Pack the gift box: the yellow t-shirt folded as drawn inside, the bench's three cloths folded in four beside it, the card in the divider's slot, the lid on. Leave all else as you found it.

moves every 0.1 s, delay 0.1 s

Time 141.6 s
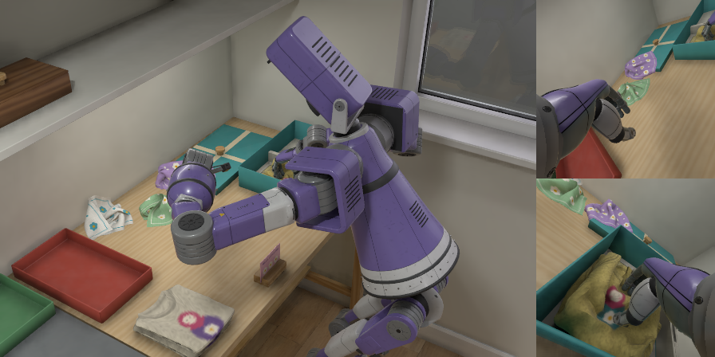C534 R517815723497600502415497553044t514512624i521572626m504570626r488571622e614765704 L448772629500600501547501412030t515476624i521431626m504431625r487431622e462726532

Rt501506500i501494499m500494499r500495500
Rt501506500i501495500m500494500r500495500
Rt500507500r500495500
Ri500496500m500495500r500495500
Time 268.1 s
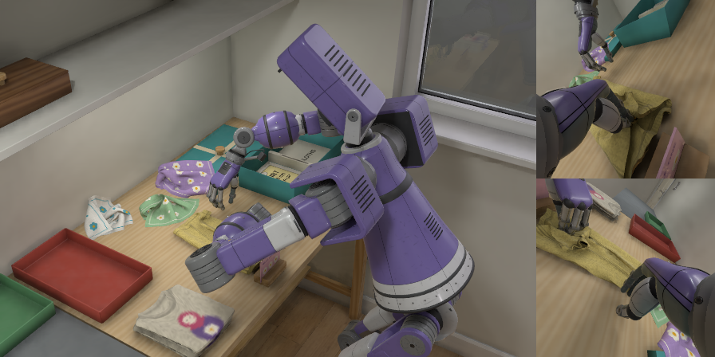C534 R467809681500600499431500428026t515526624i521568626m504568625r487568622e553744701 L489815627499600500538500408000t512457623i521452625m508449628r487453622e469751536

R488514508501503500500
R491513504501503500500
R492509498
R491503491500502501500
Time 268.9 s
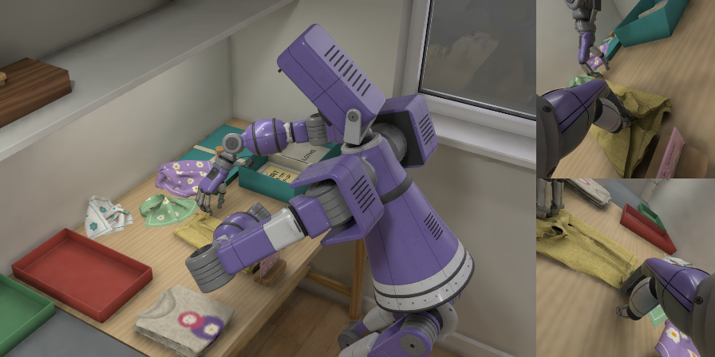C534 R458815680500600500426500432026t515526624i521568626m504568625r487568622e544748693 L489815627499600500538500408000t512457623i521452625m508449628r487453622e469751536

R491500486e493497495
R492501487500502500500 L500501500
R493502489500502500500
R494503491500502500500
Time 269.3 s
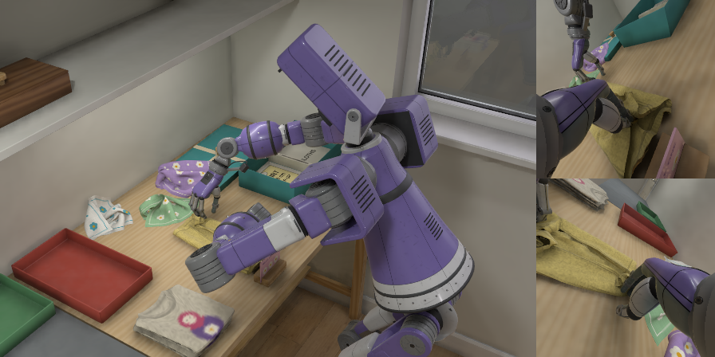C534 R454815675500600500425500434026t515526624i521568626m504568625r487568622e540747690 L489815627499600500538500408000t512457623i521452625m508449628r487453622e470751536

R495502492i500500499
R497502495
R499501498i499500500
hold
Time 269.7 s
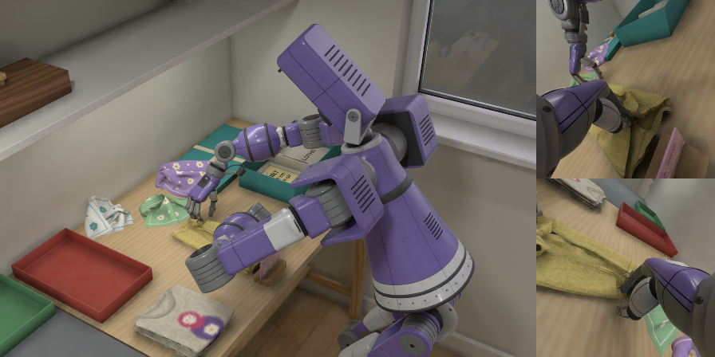C534 R452815671500600500424500436026t515526624i521567625m504568625r487568622e539747689 L489815627499600500538500408000t512457623i521452625m508449628r487453622e470751536

hold
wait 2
Lt506474487i498515493m496512493r500498500
Ri501500500 Lt504491495i499500499m496501496r500492500
Lt504511500i500487501m498488498r499482500
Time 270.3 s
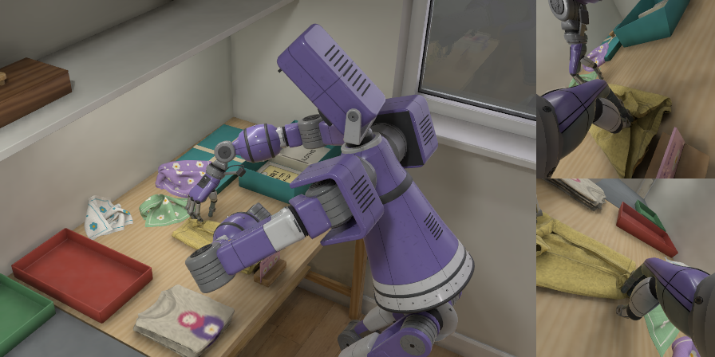C534 R452816671500600500424500436026t515526624i520567626m504568625r487568622e539747689 L489815627499600500538500408000t511456623i521452625m506449627r487453622e470751536

Lt504520502i500482501m501482501r499478502
Lt505523503i500482501m500490500r500486500
Lt502513502i500489500m500493500
Ri500501500 Lt500503500i500496499
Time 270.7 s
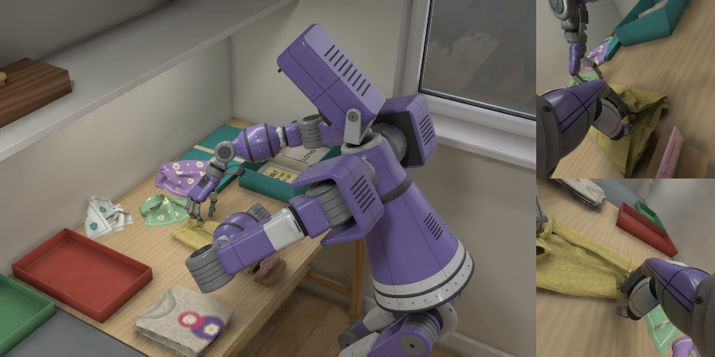C534 R452816671500600500424500436026t515526624i521567625m504568625r487568622e539747689 L489815627499600500538500408016t514468624i521438626m504436626r486433623e470751536

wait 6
Ri499500500
hold
hold
hold
hold
hold
R500500500i501500500
R500499500
hold
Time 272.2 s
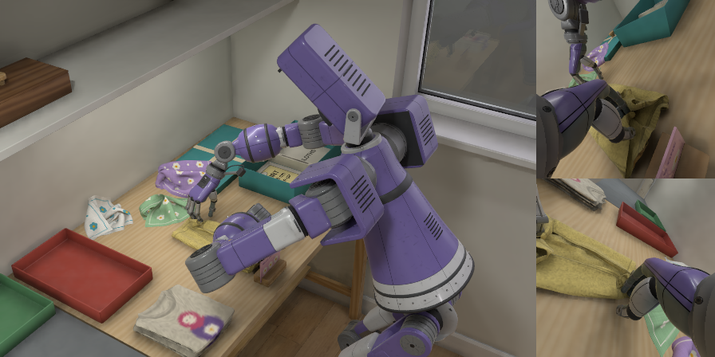C534 R452816671500600500424500436026t515526624i521567625m504568625r487568622e539747689 L489815627499600500538500408028t515475624i521431625m504432626r487431622e470751536

hold
R501499500
R501498500
hold
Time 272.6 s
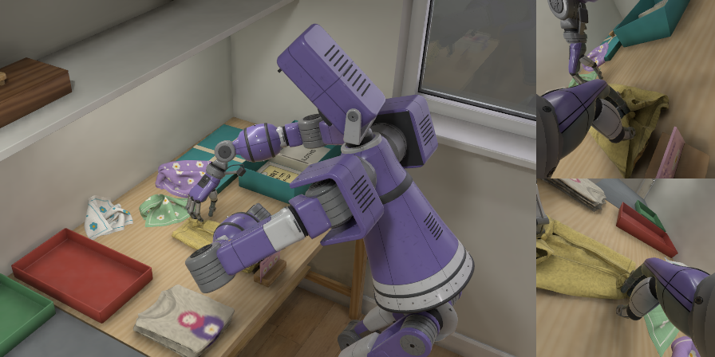C534 R452815671500600500424500436026t515526624i521567625m504568625r487568622e539747689 L489815627499600500538500408028t515475624i521432625m504432626r487431622e470751536

R500498500
R500498500
R501498500
R501498500
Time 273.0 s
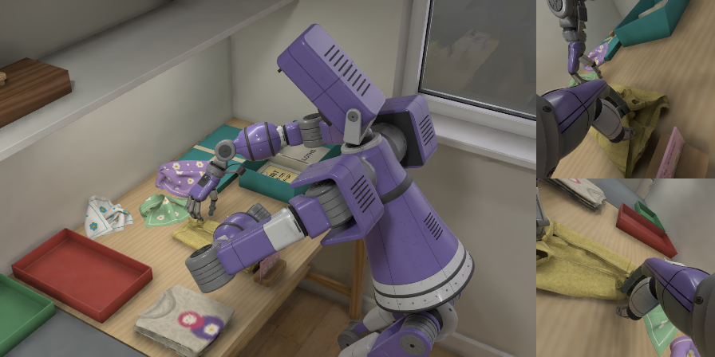C534 R452814671500600500424500436026t515526624i521567625m504568625r487568622e539747689 L489815627499600500538500408028t515475624i521431625m504432626r487431622e470751536

R501497500
R500497500
R500497500
R501497499
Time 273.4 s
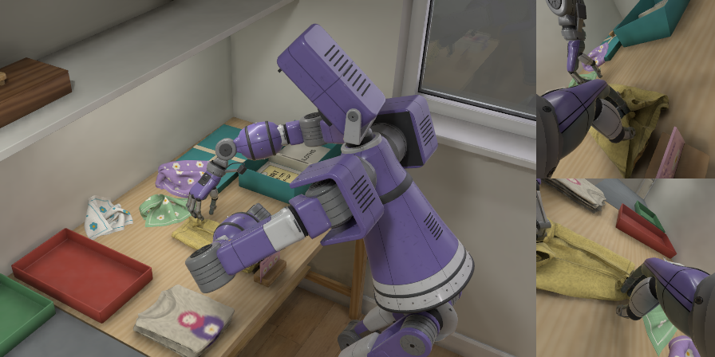C534 R452813671500600500424500436026t515526624i521567625m504568625r487568622e540746690 L489815627499600500538500408028t515475624i521431625m504432626r487431622e470751536

R501497499
R501497500
R501496500
R501496499
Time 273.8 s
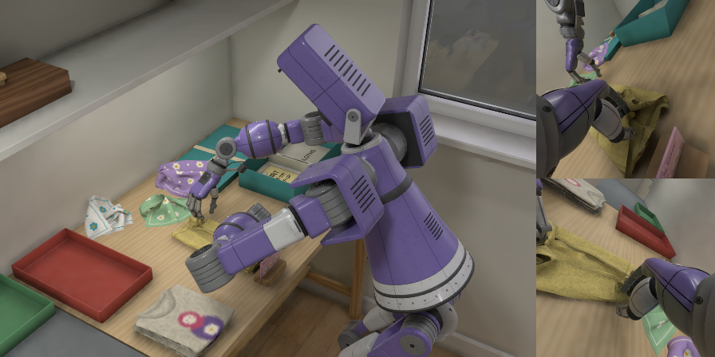C534 R453812671500600500424500436026t515526624i521567625m504568625r487568622e540746691 L489815627499600500538500408028t515475624i521431625m504432626r487431622e470751536

R501496499
R501496500
R503495499500502500500 L500499500
R506494496500505500500 L500497500
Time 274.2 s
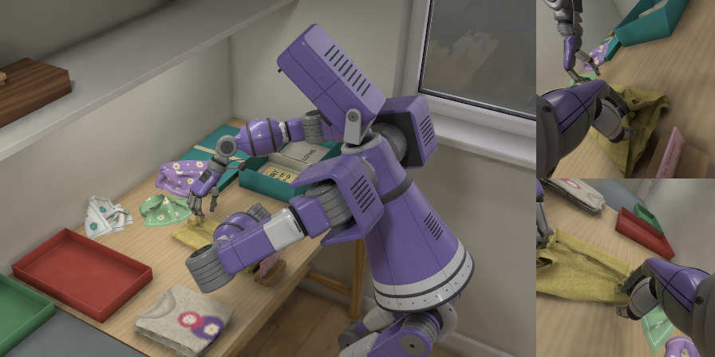C534 R453810670500600500423500436026t515526624i521567625m504568625r487568622e541745692 L489815627499600500538500408028t515475624i521431625m504432626r487431622e470751536

R513491492500508500500 L499494499
R523487486500510500500e522484522 L499489498
R531486481500511500500e525481524 L498486497
R534490478499511500500 L498486497
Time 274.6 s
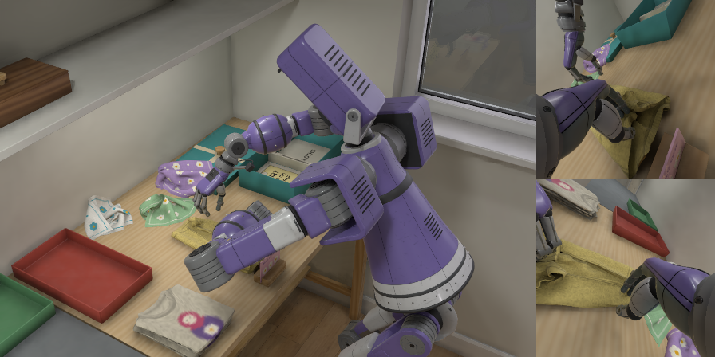C534 R458807667500600500417500444026t515526624i521567625m504568625r487568622e547741698 L489812626499600500538500408028t515475624i521431625m504432626r487431622e469750535

R535494478499511500500 L496489494500503499500
R535497479499511499500 L494491489500507500500
R534499482499510499500 L492494484500509500500
R533501484500509499500 L491496480500509500500
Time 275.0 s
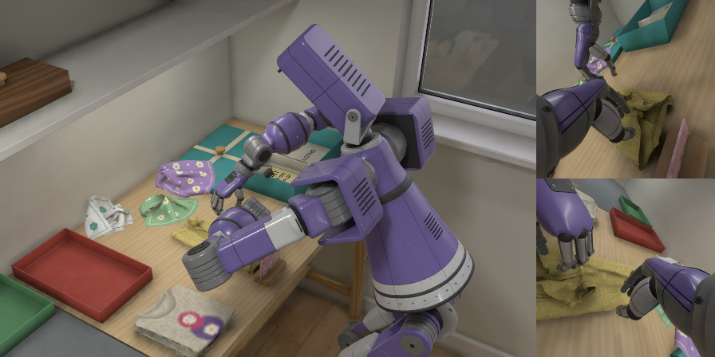C534 R474803658500600500409500459026t515526624i521567625m504568625r487568622e557737705 L487807623499600500533500405028t515475624i521431625m504432626r487431622e468746531

R529500488500508500500 L490497481500508500500
R522500491500506500500 L492498484500506500500e503484483
R514500494 L494499489
R506500497500501499500 L497500495500501499500
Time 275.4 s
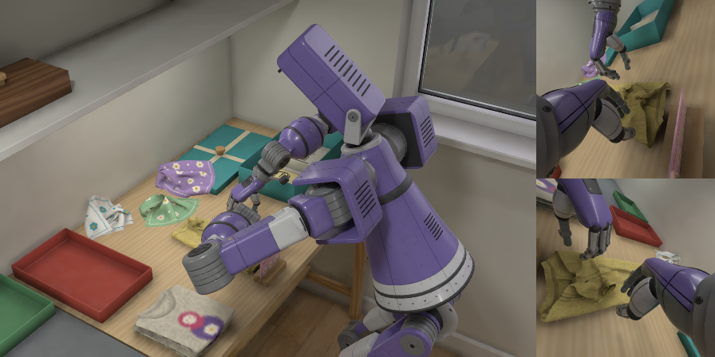C534 R485803653499600500405499469026t515526624i521567625m504568625r487568622e565741708 L484806616499600501523501403028t515475624i521431625m504432626r487431622e470739522

L500500499
hold
hold
R503501493499501500500 L499503500
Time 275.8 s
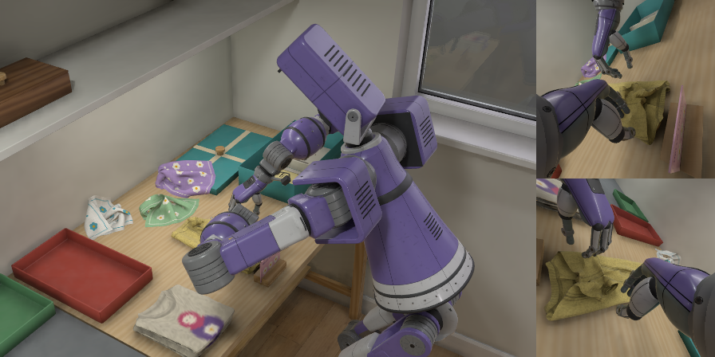C534 R486803653500600500405500469026t515526624i521567625m504568625r487568622e566741708 L483806615500600500522500403028t515475624i521431625m504432626r487431622e470738520

R506502485499503500500 L498507499
R509504478500505500500e495510495 L497510499
R509506476501505500500e492512493 L497511499
R507508481500504500500e494512493 L498511499
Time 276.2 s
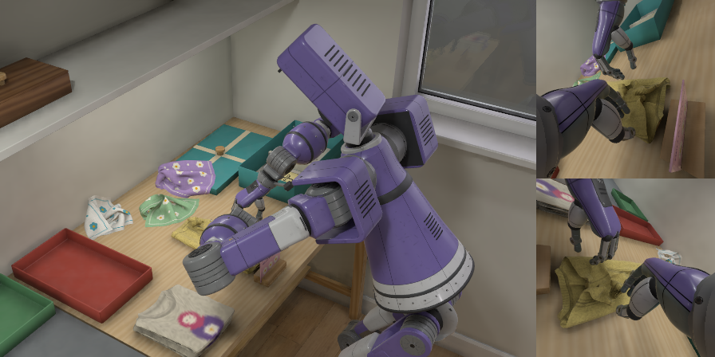C534 R489804646500600500403500474026t515526624i521567625m504568625r487568622e565743706 L483809615500600500522500403028t515475624i521431625m504432626r487431622e471739521

R504510489500503500500 L499511499
R501511496500502500500 L500510500
R500514498 L500510500
R500516499 L500510500
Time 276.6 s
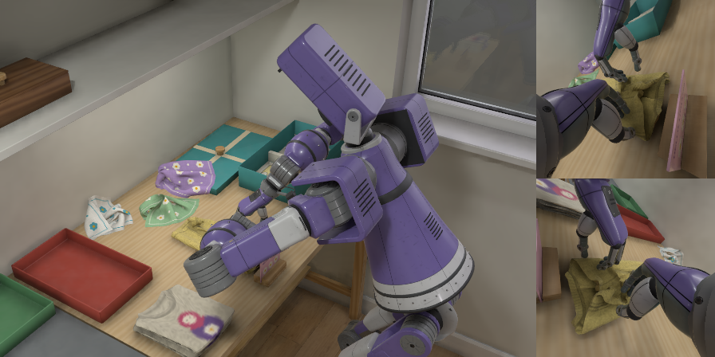C534 R490809642500600500403500478026t515526624i521567625m504568625r487568622e563748704 L482813615500600500522500403028t515475624i521431625m504432626r487431622e471740521

R500517500 L501508500
R500514500 L500506500
R500510500 L500504500
R500505500
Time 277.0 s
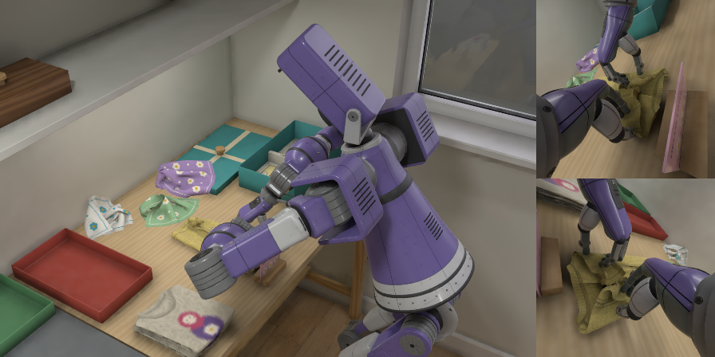C534 R490815642500600500403500478026t515526624i521567625m504568625r487568622e564751703 L482816615500600501522501403028t515475624i521432625m504433625r487431622e471742521

L500502499499500500500i500500501m500499500
Lm500498500
Rm500500501
hold
R500500500i499501500 L500501499i501500500
R501494500 L500496499t500499501
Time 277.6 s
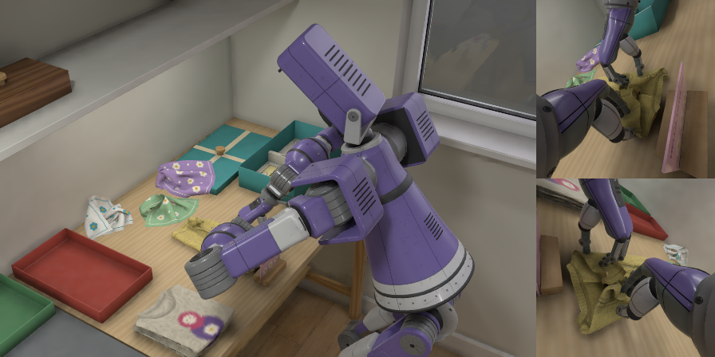C534 R490815642500600500403500478026t515526624i521567625m504567625r487568622e564752702 L482816615500600500522501402028t515475624i521432626m504432625r487431622e471742522

R502488499 L501490498
R504483498500501500500 L502485497
R508483496500502500500i501500500e500493503 L503484496500501500500t500500499
R514488493500506500500e502499501 L505488494499502500500i499500500m500501500
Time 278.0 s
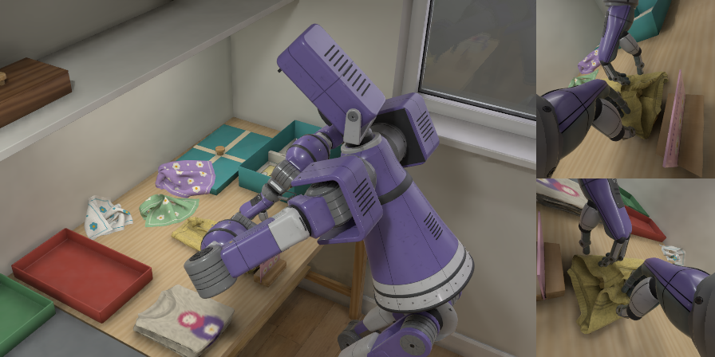C534 R492810641500600500402500479026t515526624i520568625m504567626r487568622e564751703 L483811614500600500522500402028t515474625i522432626m504431625r487431622e471741520

R519495491500510500500e504507498 L507493493498504500500t500501500
R524499489500512500500 L508497491497504499500
R527500488500513500500 L509498490497504499500
R527502488500512501500 L509500491498504499500
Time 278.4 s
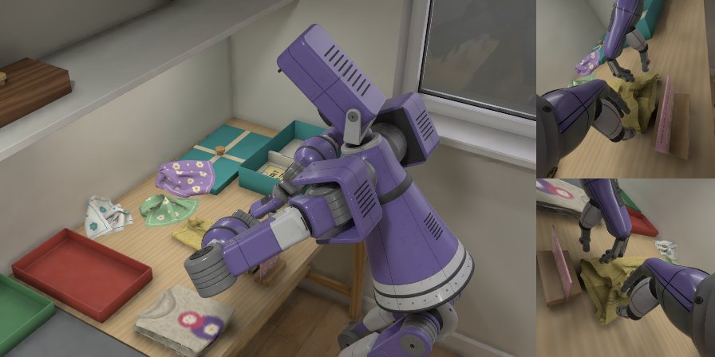C534 R500808637500600500400500493026t515526624i521568625m504567626r487568622e566753703 L486809610500600497517497402028t515475625i521432626m504432625r487431622e472738518

R523503490500509502500 L507502493498503500500
R516506493500505503500 L504505495
R509509496500502503500 L502507497499501500500
R504507498500500502500 L501506499
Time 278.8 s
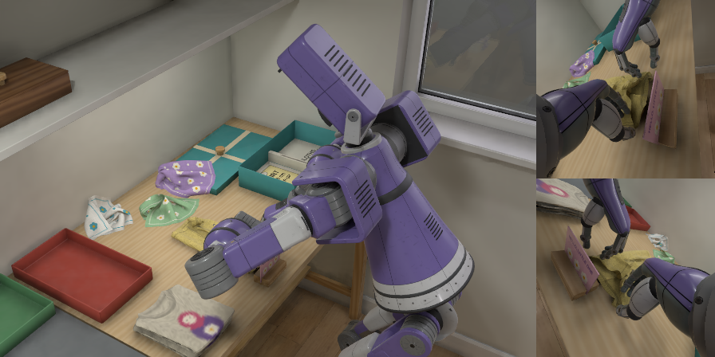C534 R509810634496600500400496504026t515526624i521568625m504567626r487568622e570759700 L488810607500600495514495401028t515475625i521432626m504432625r487431622e472737517

hold
hold
hold
R500502500 L500502499502500500500
R500505500501500501500 L500504499503500500500
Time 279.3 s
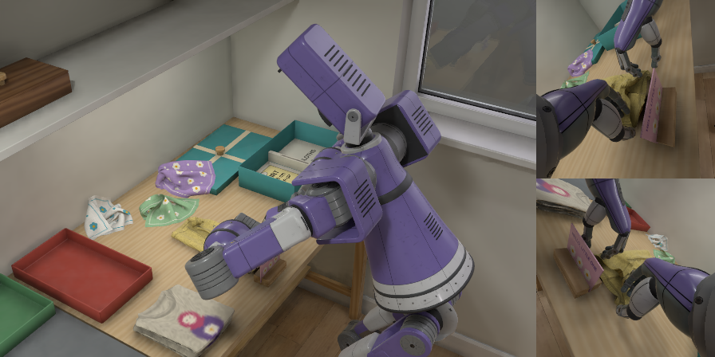C534 R509811633495600500400495504026t515526624i521568625m504567626r487568622e572761700 L489811607500600495513495401028t515475625i521432626m504432625r487431622e472738517

R500507501e502500500 L500507499505500501500
R500509501500500502500e503500500 L500509499506500501500
R500510502 L500510499506500501500
R501510501500500501500 L500510498506500501500
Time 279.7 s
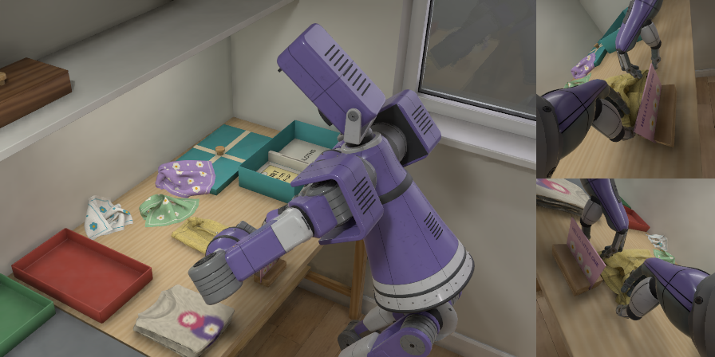C534 R509814634493600500400493504026t515526624i521568625m504567626r487568622e573761700 L488814607499600502513502401028t515475625i521432626m504432625r487431622e474739514

R500507501500500501500 L500507498505500501500
R499505501500500501500m500500499 L500505499504500500500
hold
R500504501 L500504500
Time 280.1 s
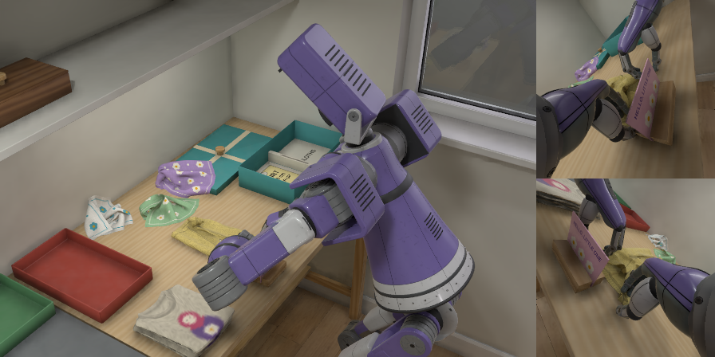C534 R509816634491600500400491504026t515526624i521568625m504567625r487568622e574762699 L489816607498600508513508401029t515475625i521432626m504432625r487431622e477741512

hold
Lt501499499
hold
R499503501t500503500i500498500m500498500r500497500 Lt501496500i500504500m500503500r500503500
R498503501t500505500i500496500m500496500r500495500 L500503501i500506500m500505500r500505500
R497503501i500496500r500495500 L500503502499500500500i500506499
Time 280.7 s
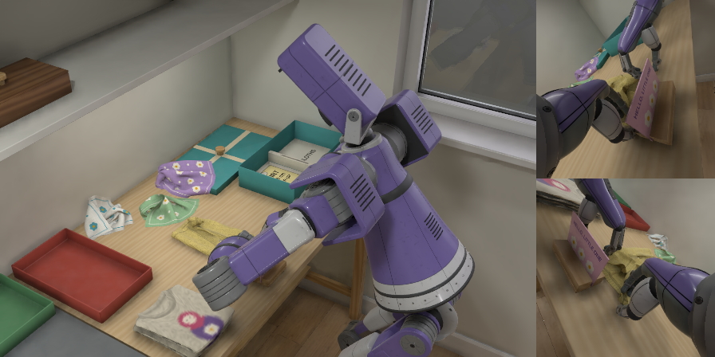C534 R509816634492600500400492504025t515526624i521567625m504567625r487566622e574762699 L489816607499600509513509401027t514475624i521434626m504433625r487432622e477741511

R496503501500500499500t500506500i500495500m500496500r500495500 L499503504t501494500i500507500m500505500r500505500
R496503501t500506499i500495500m500496500r500495500 L499504504t501493500m500505500r500505500
R496503501t500506500i500495500m500496501r500495500 L499503504t500493500i500505500m500505500r500505500
R496503501t500506500i500495500m500496501r500495500 L499503503499499500500t500493499i500506499m500505500r500505500
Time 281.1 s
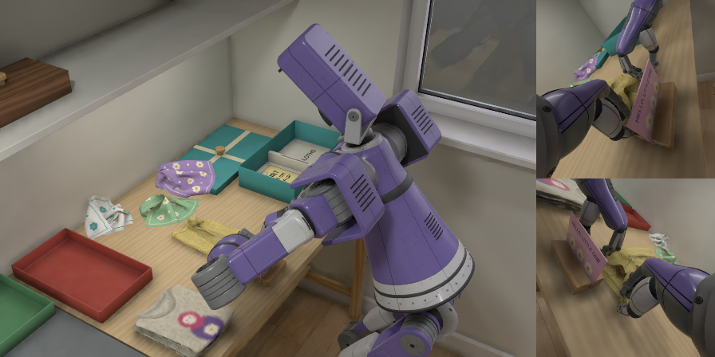C534 R508816634493600500400493503015t515531625i521561625m504561625r487560622e573762699 L488816608499600507513508401017t515473625i521441626m504440625r487439622e476741513

R497503501500500499500t500505500i500495500m500496500r500494500 L499503503t500492499i500506500m500505500r500505500
R497503501t501506499i500495500m500495500r500494500 L499503503499500500500t500493499i500505500m500505500r500505500
R497503501t500507499i500495500m500496500r500494500 L499503502t500495500i500505500m500504501r500505500
R497502501500500499500i500494500m500496501r500494500 L499503502498500499500t500496500i500506499m500504500r500505500
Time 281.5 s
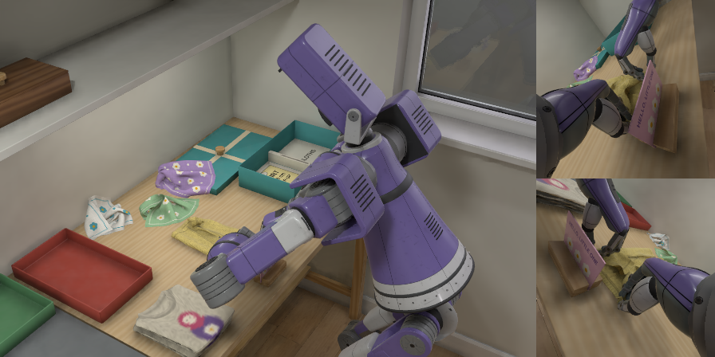C534 R506816634493600500400493503005t515535625i521555626m504556625r487553622e572762699 L488816609498600507513507401003t515465624i521448626m504446625r487445622e475742514

Rt500506500i500494500m500496501r500495500 Lt500495500m500505500r500506500
Rt500507499i500494498m500496500 L500503500t500493500m500499500r500506500
Rt500503499m500495500 Lt501492498i500504499m500501500
Rm500495500 Lt502479492i499511495m501505498
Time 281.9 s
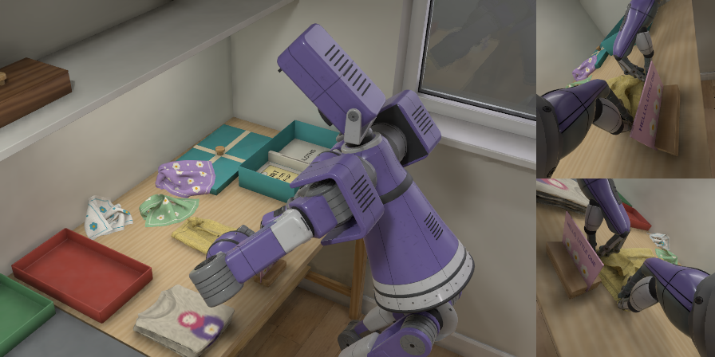C534 R506816634494600500400494503000t515537625i522551626m504551625r487548622e571761699 L488816610499600506513506401000t515464626i521451625m504448625r487452622e475742515

Rt501509497m500499499 Lt504468485i498518491m501510496
Rt502522492i498490496m500497497 Lt504467483i498517491m501511495
Rt504533486i497484493m500494496
Rt504535483i497481491m501492496
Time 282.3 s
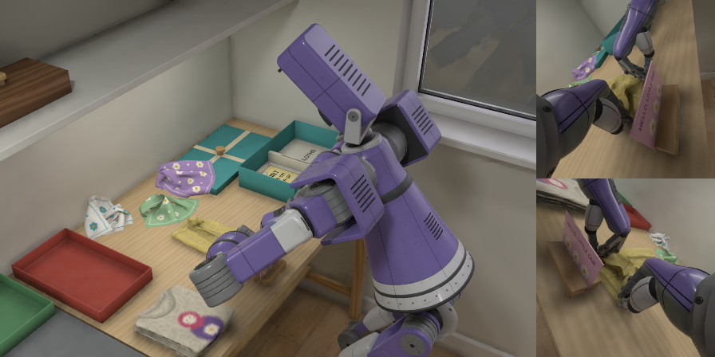C534 R506816634494600500400494503000t515539625i522551625m504550624r487547622e571762699 L488816610499600506513506401000t514460624i521455624m505449625r487453622e475742515

hold
hold
hold
R499498500 L499498499500498500500
R498493501 L499492500500497500500i498517491
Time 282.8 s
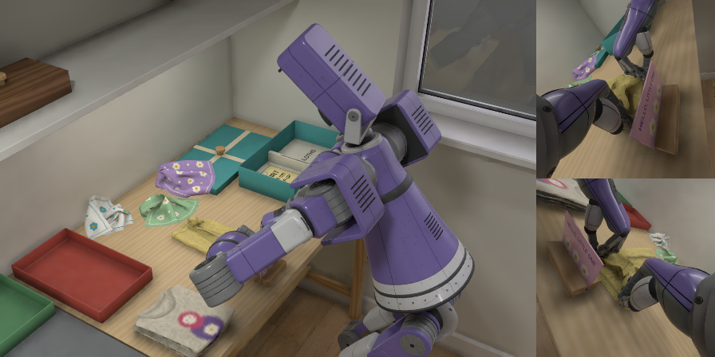C534 R506816634494600500400494503000t515542624i522550626m505550625r487547622e572761699 L488816610499600506513506401000t514460624i521454624m505449625r487453622e475742515

R496485502 L497485501500496500500
R495480503 L496480502500494500500e497491500
R494478504t505531484 L495479503500492500500
R492479506500500501500e493487506 L493479504501491500500
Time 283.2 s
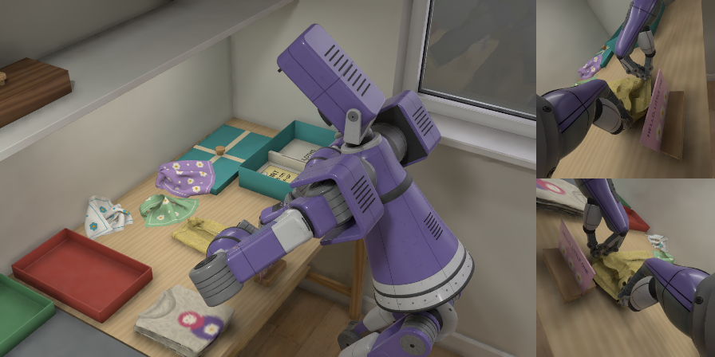C534 R505811635494600500400494503000t514543624i522550626m506551626r487547622e570759700 L487811610499600506519506402000t513459624i521455624m505448625r487453622e474740514

R490480507500500502500e494486506 L492480505502490500500
R489481507500500502500 L491481505502490501500
R491485506 L492485505501493501500
R494490504500500501500 L494491503501495501500
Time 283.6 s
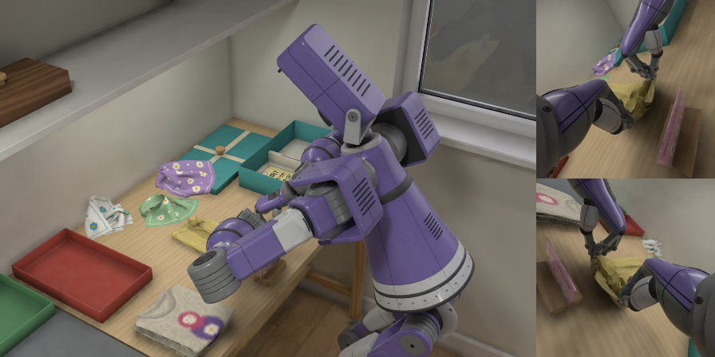C534 R501803637493600500400493503000t514543624i522551626m506551626r487547622e568754703 L484803612498600507531508405000t513459624i521455624m505448625r487453622e474738514

L497496502
R499499501 L499499500500499500500
hold
L500500500
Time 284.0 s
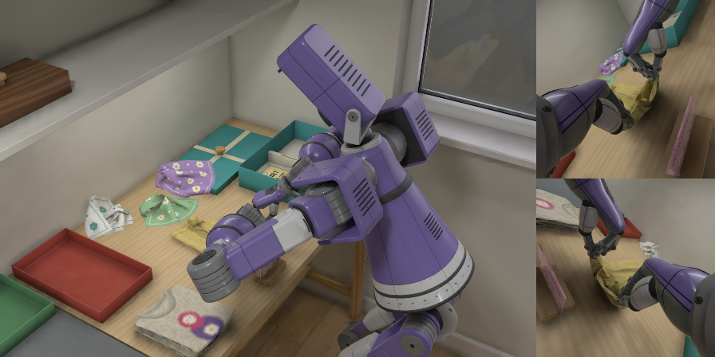C534 R499800639491600500400491503000t514544624i522551626m506551626r487547622e567753703 L482800613496600508537509408000t513459624i521455624m505448625r487453622e473738515

hold
R499499500 L499499501
R496494503500501501500 L496494502501499500500
R491487506501501503500 L491487504503497501500
R487479510501501504500 L486479507504496502500
R483474512500501505500 L482474509505495503500
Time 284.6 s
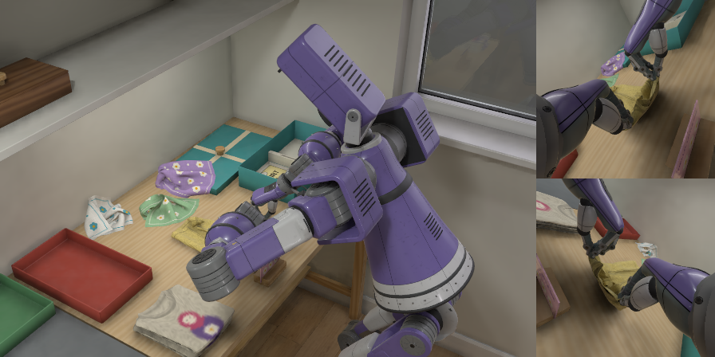C534 R497797640489599500401489504000t514544624i522551626m506551626r487547622e567752704 L480797614496599510539511408000t513459624i521455624m505448625r487453622e473737515

R481470514500501506500e498483506 L480470511505494503500
R480469514500501507500e497482506 L480470511505494503500
R480468514500502507500e498483506 L479468512506493503500
R480468515500502507500 L479468513506494503500
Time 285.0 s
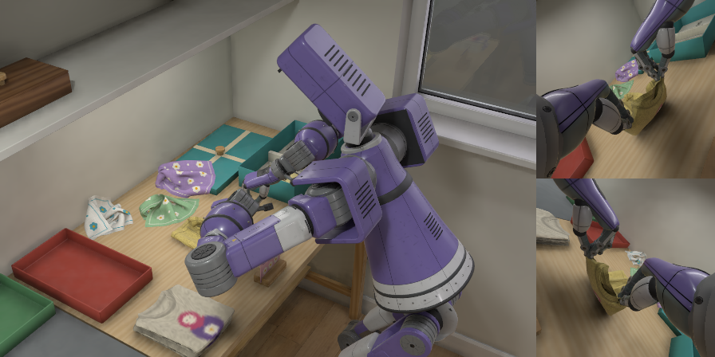C534 R491787645483598501402483505000t514544623i522551626m506552626r487547622e566745706 L473787618491598515544518412000t513459624i521455624m505448625r487453622e472734515

R481468515501501507500m499489494 L480468513507496503500t506469484
R481469515501500508500 L480469513507499504500
R480468515501500509500 L479467513508500505500e497488502
R479467515501500509500 L479467514508500505500
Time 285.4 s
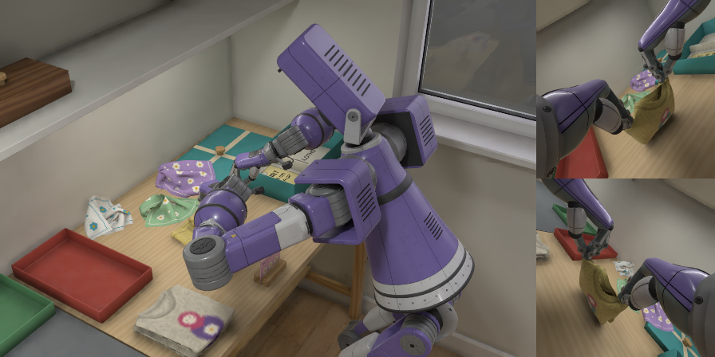C534 R481772651471596502404471507000t513549622i522549625m503552626r487547622e566740708 L464772624485596525549529418000t513459624i521455624m505448626r487453622e471731517

R480468515501500509500e501487504 L479468514508500505500
R481468515500500509500e502487503 L480468515508500505500
R482467515500500509500e502488503 L481467514508500505500
R484467514501500509500t506524487e501490502 L483468513508500505500
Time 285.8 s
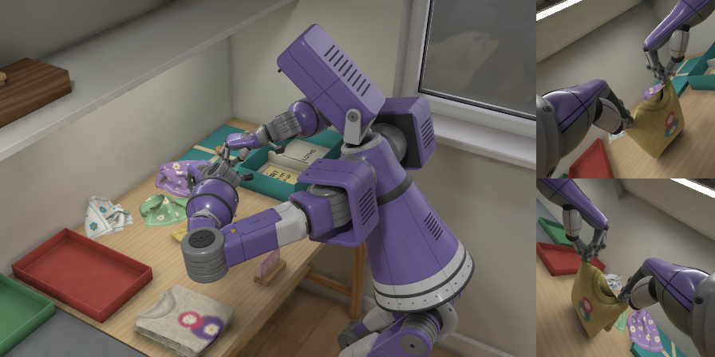C534 R472758658459591503409459507000t513549622i522549625m503552626r487547622e566734709 L455758630479591535546541422000t513459624i521455624m505448626r487453622e469726519

R485466514501500509500e501490502 L484466513508500504500
R486464515501500509500e501489502 L485464514507500504500
R487463516500500509500e503488503 L487462515507500505500
R489461518500500509500 L489462517507500505500
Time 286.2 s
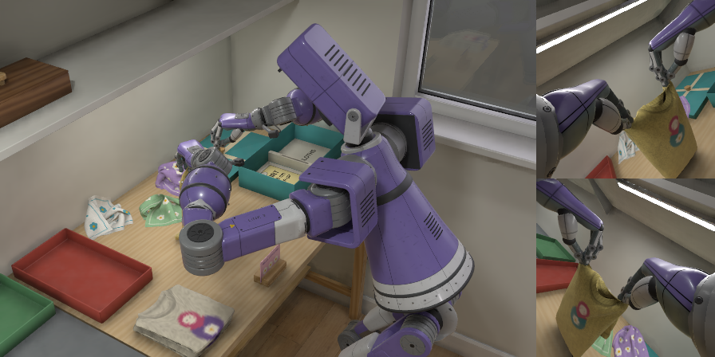C534 R465744664449586504415448506000t512549622i521548625m503552626r487547622e567730710 L448744636473585545544552426000t513459624i521455624m505448626r487453622e467724522

R493463518501500509500 L492463517508500504500
R497466519501500508500 L496466517507500504500
R502470519500500507500 L501470519506499504500
R507474522500500505500 L507474521505500503500
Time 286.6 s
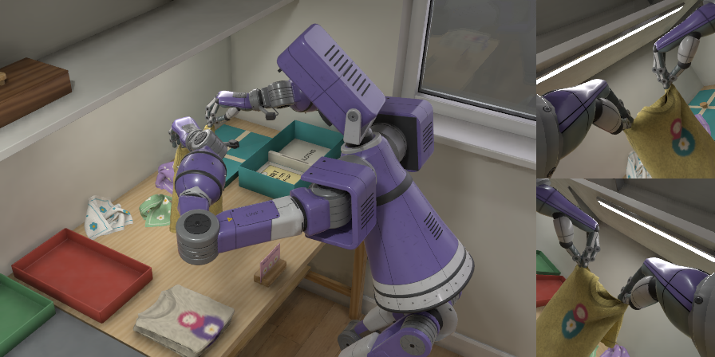C534 R461728671438579504421438505000t512549622i521548625m503552626r487547622e569725712 L444728643468579553540562432000t513459624i521455624m505448626r487453622e465721527

R513478527500500504500 L513478527504500502500
R517482532500500503500 L517481531
R521485536500500503500e536490505 L521484536502500501500e493492540
R522487537e538490503 L522487537502500502500e495492542
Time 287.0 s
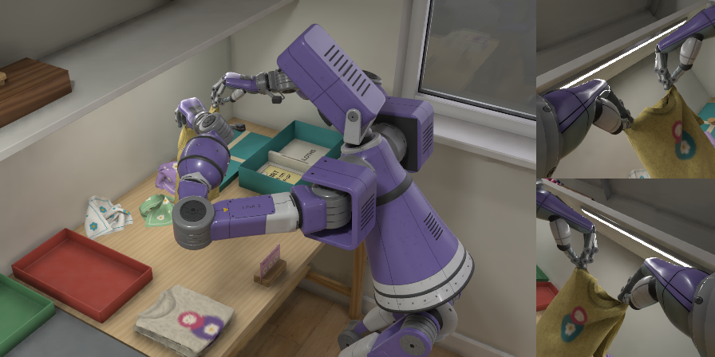C534 R466719682434575504425434506000t512549622i521548625m503552626r487547622e579722714 L448719654466575557538566436000t513459624i521455624m505448626r487453622e461719539

R522491536501500501500e536493501 L523492535e497496541
R521494534500500501500e533495499 L521494533501500501500e500496541
R520497532 L520497532501500500500e501498537
R518498529 L518497529e503497534
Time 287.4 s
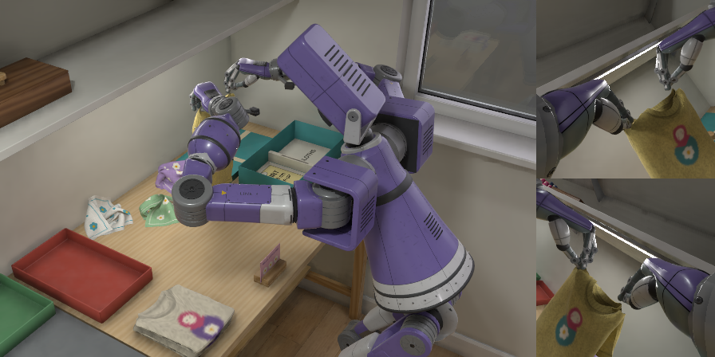C534 R474715695432573505427432505000t512550621i521548624m503551625r487547622e594719714 L456715668465573558537568437000t513459624i521455624m505448626r487453622e460717556

R514499522 L515499522e503498526
R511499516 L511499516
R506500508t505516492i498489494m502492496r500504500 L505500508
hold
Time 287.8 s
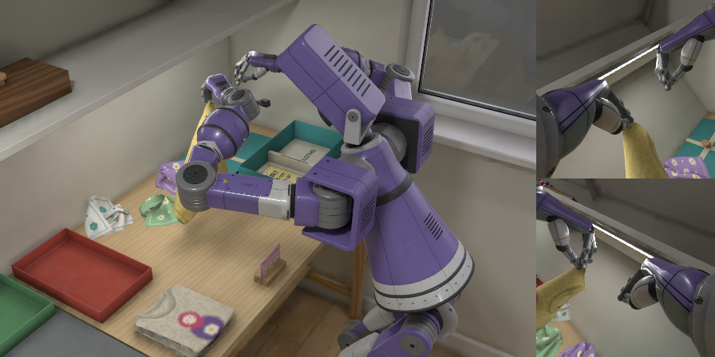C534 R481714707432573504427432505000t512551621i521548624m503551625r487547622e602718713 L464714679465573558537568437000t513459624i521455624m505448626r487453622e461716568

Rt506518491i499488494 L500500500
Rt506515492i502489496m500492496
Rt505507496i503494499m500494498
Rt502498499i501500500m500497499
